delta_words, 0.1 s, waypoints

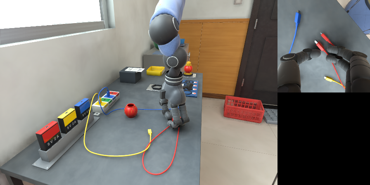R 116 391 590, 1 99 12, 37 11 -92, 15, tips 0 -20 159, 15 18 160, -15 17 159. Base. Camera 397, -1 40 91, 100 3 0

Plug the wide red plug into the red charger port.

R down 4 away 1 tipaway 0 open 1t500500500i500500500m500501501 B500500500
